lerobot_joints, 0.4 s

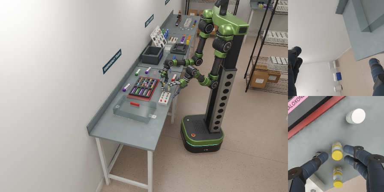R joints -15 2 101 17 -67 154, 512 -71 60, -1 0 -100, -77 -64 0, 29, tips 0 -24 145, 12 22 147, -12 23 147. L joints 25 0 135 -1 -104 -2, 528 431 317, 86 40 -33, -31 -11 -94, 126, tips 0 75 145, 12 -74 147, -12 -74 147. Torso joints 736. Base. Camera 852 1838 1364, -5 -79 -61, -100 7 -2
{"right_j1.pos": -15.4, "right_j2.pos": 1.7, "right_j3.pos": 101.2, "right_j4.pos": 17.0, "right_j5.pos": -66.6, "right_j6.pos": 153.9, "right_grip.pos": 23, "right_thumb_x.pos": 0.0, "right_thumb_y.pos": -23.6, "right_thumb_z.pos": 145.4, "right_index_x.pos": 11.5, "right_index_y.pos": 22.4, "right_index_z.pos": 146.8, "right_middle_x.pos": -11.5, "right_middle_y.pos": 22.8, "right_middle_z.pos": 147.0, "left_j1.pos": 25.0, "left_j2.pos": -0.4, "left_j3.pos": 135.2, "left_j4.pos": -1.0, "left_j5.pos": -103.8, "left_j6.pos": -1.6, "left_grip.pos": 100, "left_thumb_x.pos": 0.0, "left_thumb_y.pos": 75.2, "left_thumb_z.pos": 145.4, "left_index_x.pos": 11.5, "left_index_y.pos": -74.1, "left_index_z.pos": 146.5, "left_middle_x.pos": -11.5, "left_middle_y.pos": -74.1, "left_middle_z.pos": 146.5, "t1.pos": 736.4, "forward.pos": 0.0, "left.pos": 0.0, "turn_left.pos": 0.0}

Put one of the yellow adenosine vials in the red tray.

{"right_j1.pos": -15.4, "right_j2.pos": 1.3, "right_j3.pos": 98.0, "right_j4.pos": 17.5, "right_j5.pos": -63.1, "right_j6.pos": 152.7, "right_grip.pos": 23, "right_thumb_x.pos": 0.0, "right_thumb_y.pos": -23.7, "right_thumb_z.pos": 145.4, "right_index_x.pos": 11.5, "right_index_y.pos": 23.0, "right_index_z.pos": 146.7, "right_middle_x.pos": -11.5, "right_middle_y.pos": 22.9, "right_middle_z.pos": 146.9, "left_j1.pos": 25.0, "left_j2.pos": -0.4, "left_j3.pos": 135.2, "left_j4.pos": -1.0, "left_j5.pos": -103.8, "left_j6.pos": -1.6, "left_grip.pos": 100, "left_thumb_x.pos": 0.0, "left_thumb_y.pos": 75.2, "left_thumb_z.pos": 145.4, "left_index_x.pos": 11.5, "left_index_y.pos": -74.1, "left_index_z.pos": 146.5, "left_middle_x.pos": -11.5, "left_middle_y.pos": -74.1, "left_middle_z.pos": 146.5, "t1.pos": 736.4, "forward.pos": 0.0, "left.pos": 0.0, "turn_left.pos": 0.0}
